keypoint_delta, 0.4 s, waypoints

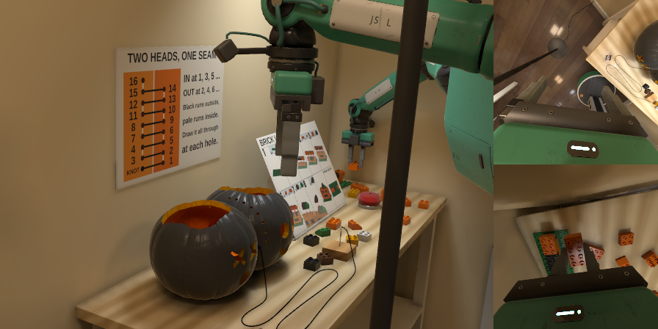R 432 497 2139, 0 100 -1, 87 -1 -49, 30. L 63 181 803, 0 100 0, -1 0 100, 110. Base. Camera 1345, 1 24 97, 100 -5 0

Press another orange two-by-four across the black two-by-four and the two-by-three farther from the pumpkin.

R444508529510499497489499502 L500500500500500500500500500 B500500500
